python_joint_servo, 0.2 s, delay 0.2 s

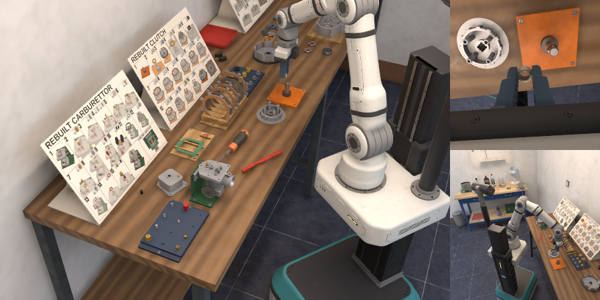R joints 90 17 110 -1 53 -35, 56 -475 991, -1 -1 -100, -82 -58 1, 17. Torso joints 464. Base. Camera 1066 941 2119, -36 -66 -66, -88 47 0
arm.servo_j([1.575, 0.299, 1.914, -0.013, 0.919, -0.610])
arm.gripper.move(0.017)
torso.move(0.464)
base.move(0.000, 0.000, 0.000)

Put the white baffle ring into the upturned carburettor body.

arm.servo_j([1.377, 0.177, 2.044, -0.008, 0.915, -0.415])
arm.gripper.move(0.010)
